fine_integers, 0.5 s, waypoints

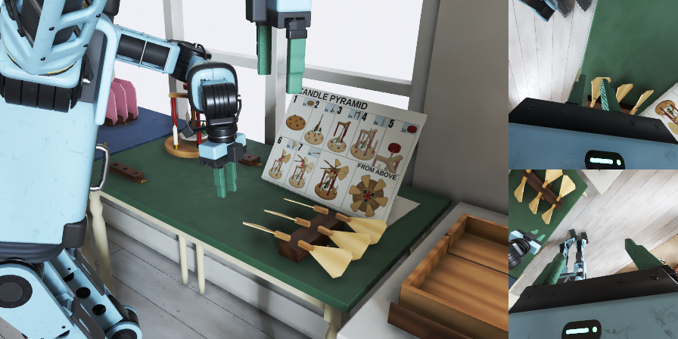R 350 -319 457, 0 0 -100, 0 -100 0, 110. L 347 -17 130, 4 -5 -100, 81 58 0, 28. Base. Camera 101 -959 613, 29 87 -41, 95 -31 0
35017,-31857,45696,31399,-21,43,11000,34656,-1739,12955,14077,27437,-433,2771,0,0,0

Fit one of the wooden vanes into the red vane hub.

35199,-31984,45681,31420,-22,0,11000,34821,-1860,12911,14085,27469,-417,2771,9526,-6417,-610
